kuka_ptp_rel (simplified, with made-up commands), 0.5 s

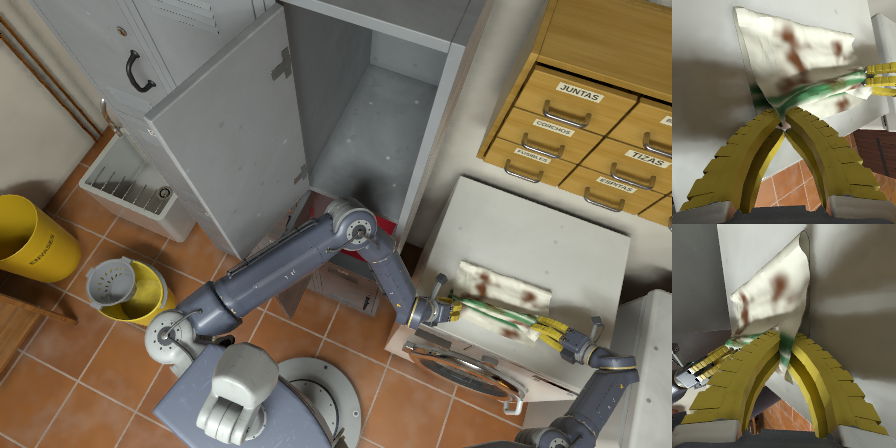R joints 62 46 -73 36 -75 96 -49, 684 -454 878, 15 77 -61, -2 -62 -79, 0. L joints 99 -16 -139 94 40 -49 -173, 579 -227 881, 57 -43 -71, 7 -83 56, 0. Camera 131 -128 2229, 31 25 -92, 60 -80 -1

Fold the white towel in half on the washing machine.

L: GRIP(0.2)
